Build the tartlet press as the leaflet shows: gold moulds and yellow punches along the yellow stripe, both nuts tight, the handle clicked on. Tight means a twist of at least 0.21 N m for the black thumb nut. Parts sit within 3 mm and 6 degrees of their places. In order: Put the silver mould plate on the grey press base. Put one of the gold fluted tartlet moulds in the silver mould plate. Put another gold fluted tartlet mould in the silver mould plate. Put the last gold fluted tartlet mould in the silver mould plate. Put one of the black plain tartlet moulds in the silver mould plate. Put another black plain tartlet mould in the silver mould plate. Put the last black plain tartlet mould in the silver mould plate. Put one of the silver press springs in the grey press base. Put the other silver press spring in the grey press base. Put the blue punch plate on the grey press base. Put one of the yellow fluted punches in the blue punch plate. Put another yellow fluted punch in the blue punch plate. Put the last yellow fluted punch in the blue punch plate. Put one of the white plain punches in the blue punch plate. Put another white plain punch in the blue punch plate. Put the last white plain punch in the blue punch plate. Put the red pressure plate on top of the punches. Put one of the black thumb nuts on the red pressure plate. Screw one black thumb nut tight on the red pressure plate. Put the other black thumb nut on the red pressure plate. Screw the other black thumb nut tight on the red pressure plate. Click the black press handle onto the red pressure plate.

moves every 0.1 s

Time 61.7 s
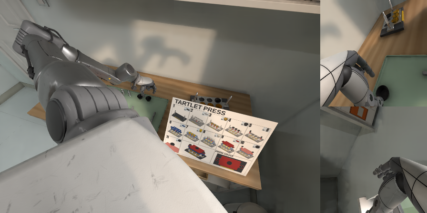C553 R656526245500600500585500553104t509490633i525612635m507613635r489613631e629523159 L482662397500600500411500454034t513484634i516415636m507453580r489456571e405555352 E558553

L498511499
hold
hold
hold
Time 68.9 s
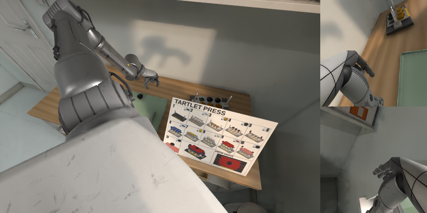C553 R656526245500600500585500553104t509490633i525612635m507613635r489613631e629523159 L485661414501600501406501466034t513484634i516414635m507453580r489457571e426542367 E558553

L453500467499506501500
L459503471499505501500
L468509477
L480510486499502500500
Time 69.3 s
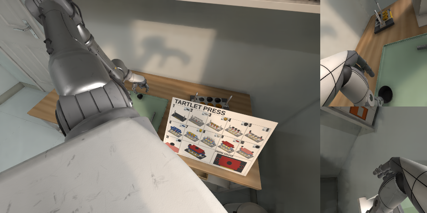C553 R656526245500600500585500553104t509490633i525612635m507613635r489613631e629523159 L468663403500600501404500473034t513484634i516414635m507453580r489457571e423535364 E558553

L491505493
hold
hold
hold
hold
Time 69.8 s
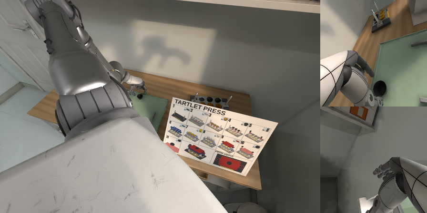C553 R656526245500600500585500553104t509490633i525612635m507613635r489613631e629523159 L466665402500600500404500474034t513484634i516414635m507453580r489457571e422536364 E558553

L500505499
L500511499i500502500
L500512498t500496500i500505500
L500509499t501493500i500508500
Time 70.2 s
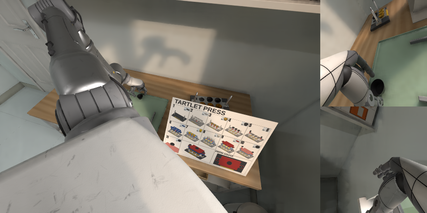C553 R656526245500600500585500553104t509490633i525612635m507613635r489613631e629523159 L466668402500600500403500474032t513483634i516417635m507453580r489457571e422540364 E558553

L500505499t501490500i500510500
Lt501490500i500505500
Lt500502500
Lt500499499i501505499m500500499
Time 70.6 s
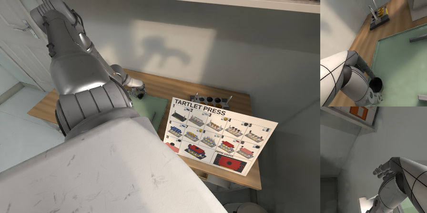C553 R656526245500600500585500553104t509490633i525612635m507613635r489613631e629523159 L466670402500600500404500474023t514476634i516422636m507453580r489457571e421542364 E558553

L501497499t500495498i501510498m500500497r500499497
L506489500501502500500t500489498i501511498m500500496r500500497
L514480501501505500500t500489498r500500497
L529478504500510500500t501488498i501510498m500500497r500500497
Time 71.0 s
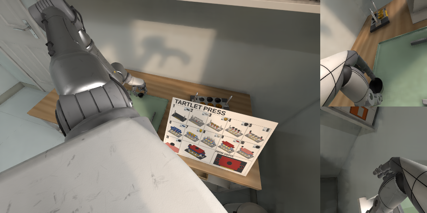C553 R656526245500600500585500553104t509490633i525612635m507613635r489613631e629523159 L468667402500600501403500476022t514477634i516426635m507453577r489456568e422538364 E558553

L543480506499514500500t501488498m500500497r500500497
L549483507500516500500t501488498m500500497r500500497
L551484508500516500500t501488498m500500497r500499497
L551484507499516499500t501489498i502511498m500500497r500499497
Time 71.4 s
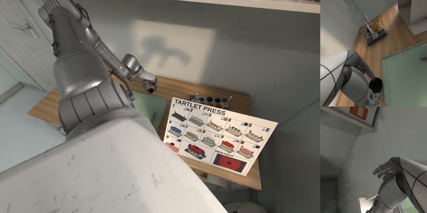C553 R656526245500600500585500553104t509490633i525612635m507613635r489613631e629523159 L488659406500600501400500498021t514476634i516425635m507452573r489456564e427541368 E558553

L550483506499516499500t501489498m500500497r500499497
L550483503500517500500t500489498m500500497
L551483501500517500500t501489498m500499497r500499498
L552483498499517500500t501489498r500498499
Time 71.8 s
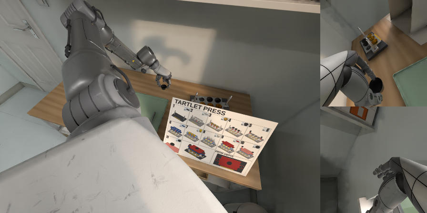C553 R656526245500600500585500553104t509490633i525612635m507613635r489613631e629523159 L507653408500600501402500520021t514476634i517426635m507452569r489455561e438545373 E558553

L551483496499517500500
L551482494500517500500
L551482491500517499500
L550482487500516499500
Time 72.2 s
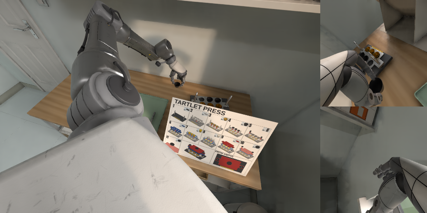C553 R656526245500600500585500553104t509490633i525612635m507613635r489613631e629523159 L528647406500600501410500543022t514476634i517426635m507451568r489453560e452549378 E558553

L549483485500516500500
L549484483500516500500
L550486482500517500500
L549495481500517500500
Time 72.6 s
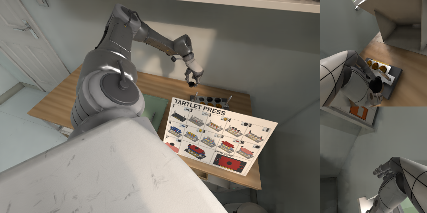C553 R656526245500600500585500553104t509490633i525612635m507613635r489613631e629523159 L549640400500600500423500563022t514476634i517426635m507451568r489453560e469552380 E558553

L547506482500516500500
L537523485500512500500
L527537489500509500500
L515545493500505500500
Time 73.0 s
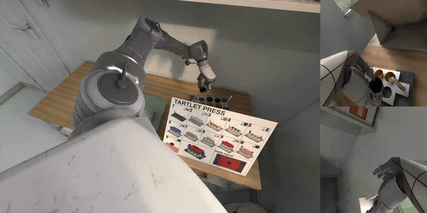C553 R656526244500600500585500553104t509490633i525612635m507613635r489613631e628523159 L567646394500600500437500578022t514476634i517426635m507451568r489453560e487562379 E558553

L506544496501502500500t501491499i500508498
L500535498t500497500i500503500
L499526499501500499500t500501500i500499500
L499514499
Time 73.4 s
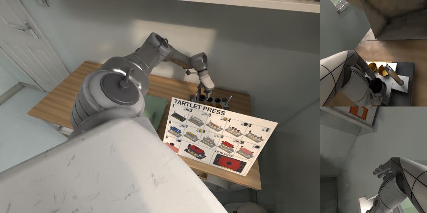C553 R655526244500600500585500553104t509490633i525612635m507613635r489613631e628523158 L570664393500600500440500580023t514477634i517424636m507451568r489453560e494574375 E558553

L498506499t500501500i501499500
hold
L499499499t499503500i500497500
Lt499506500i499492500m500501504r500501503
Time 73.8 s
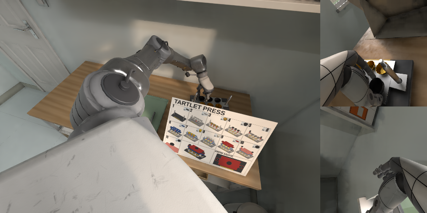C553 R656526244500600500585500553104t509490633i525612635m507613635r489613631e628523158 L570666393500600500440500580026t514479634i517423636m507451568r489453560e494575375 E558553

Lt499506500i499492500m500501506r500503506
Lm500500506r500503507
Lt500501500m499500507r500502507
L499497499m499500506
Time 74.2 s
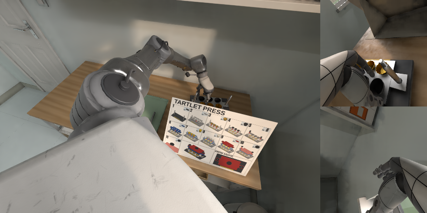C553 R656526244500600500585500553104t509490633i525612635m507613635r489613631e628523159 L570666393500600500440500580035t513485634i516415636m507452576r489457568e494575375 E558553

L499489499m500501504r500500503
L499482499
L499485499m500500501
hold
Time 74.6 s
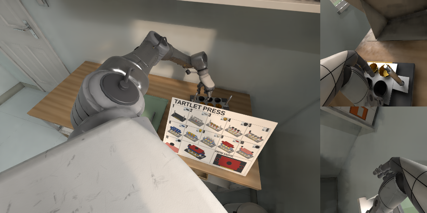C553 R656526244500600500585500553104t509490633i525612635m507613635r489613631e628523159 L570661393501600501440500580034t513485634i516415636m507453580r489457571e493571377 E558553

hold
L500499499
hold
hold
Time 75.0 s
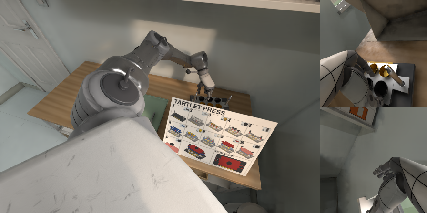C553 R656526244500600500585500553104t509490633i525612635m507613635r489613631e628523158 L570661393500600500440500580035t513485634i516415636m507453580r489457571e493571376 E558553

Li500498500m500500501
Lt499506501i502491501m500499512
Lt497515501i505486501m499485537
Lt497521499i506479499m499461549
Lt497518498i507482498m501439537
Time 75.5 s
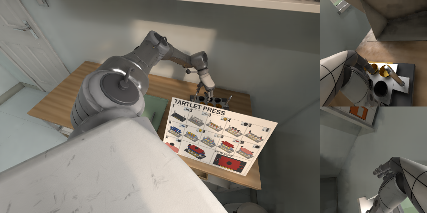C553 R656526244500600500585500553104t509490633i525612635m507613635r489613631e628523159 L570661393500600500440500580065t510499635i521399637m505437620r489457571e493571376 E558553

Lm501458517
Lm501475502
Lm500490500
Lm500494499
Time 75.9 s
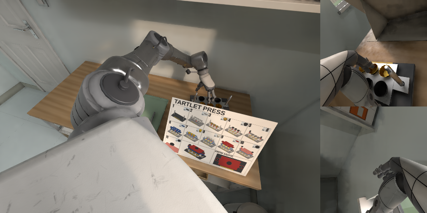C553 R656526244500600500585500553104t509490633i525612635m507613635r489613631e628523159 L570661393500600500440500580104t509510633i526387635m506392636r489457571e493571376 E558553

L497491500500499500500t501495501i500505501m500505500e502493502
L494478502500498500500t501492501i500508501m500511500
L485469507500494500500t502490500i500510500m500512500
L471469515500488500500t502490500i500510500m500510500
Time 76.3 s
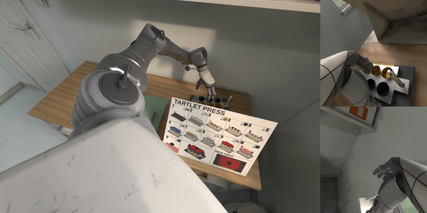C553 R655526244500600500585500553104t509490633i525612635m507613635r489613631e628523158 L567654394500600500437500578088t510501634i526397636m506399636r489457571e488564379 E558553

L460476522500483500500t502491500i500510500m500510500
L455487524499481500500t502491500i500510500m500510500
L455497525499480500500t502490500i500510500m500511500
L456501525500480500500t502490500i500510500m500511500
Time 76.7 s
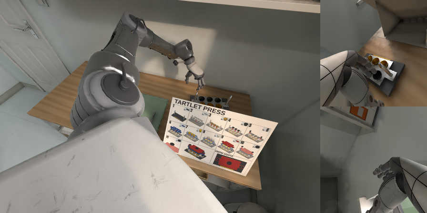C553 R656526244500600500585500553104t509490633i525612635m507613635r489613631e629523159 L550648405500600500419500558062t512489634i526410636m506412636r489457571e469557380 E558553

L456503524500480500500t502490500i500510500m500511500
L455503523500480500500t502490500i500510500m500505500
L454503520500481500500i500506500m500504500
L454502517501481500500t500498500i500504500
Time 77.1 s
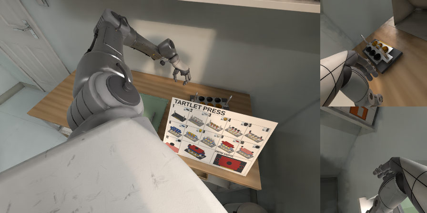C553 R656526244500600500585500553104t509490633i525612635m507613635r489613631e629523158 L534649414500600500407500536041t514478634i526421636m506421636r489457571e454554378 E558553

L454502514501480500500t500501500
L454503511500480500500t500496499i500504499m500503499r500500499
L454503508500481499500t500499500i500500499m501500500r500500501
L453503505501481500500t500499500i500499500r500500501
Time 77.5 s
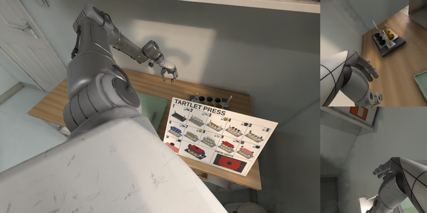C553 R656526245500600500585500553104t509490633i525612635m507613635r489613631e629523159 L513651420500600500400500504034t514475634i526425635m507424635r489457571e440549374 E558553

L452503501501480500500m500499500
L452503498501480500500
L454502495500481500500
L457502493500482500500
